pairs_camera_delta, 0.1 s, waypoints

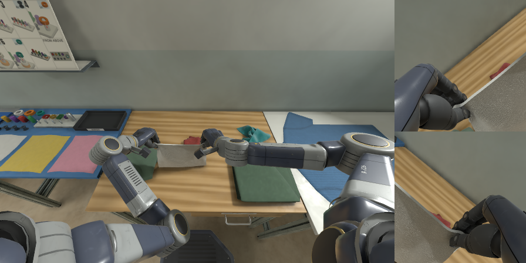R 34 62 633, -19 48 86, -24 -87 43, 0, tips 18 44 125, 23 57 127, 8 51 127, -13 47 122, -28 49 110. L -182 58 632, 20 48 86, -26 87 -42, 0, tips 15 -41 125, 22 -51 126, 3 -49 126, -13 -47 122, -28 -49 109. Base. Head 0 49. Camera 846, 0 -66 -75

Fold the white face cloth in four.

R: position x=-1 y=+53 z=+0 rotation rx=+0.5 ry=-0.2 rz=+0.2 thumb thumb_x=+2 thumb_y=+39 thumb_z=-20 index index_x=-4 index_y=-24 index_z=-11 middle middle_x=-4 middle_y=-13 middle_z=-7 ring ring_x=+0 ring_y=+0 ring_z=+0 little little_x=+0 little_y=+1 little_z=+0 | L: position x=-1 y=+53 z=+1 rotation rx=+0.7 ry=+0.0 rz=-0.2 thumb thumb_x=+5 thumb_y=-37 thumb_z=-20 index index_x=-3 index_y=+22 index_z=-10 middle middle_x=+2 middle_y=+11 middle_z=-6 little little_x=+0 little_y=-1 little_z=+0 | base forward=+0 left=+0 turn_left=+0.0 | head pan=-0.8 tilt=+0.0
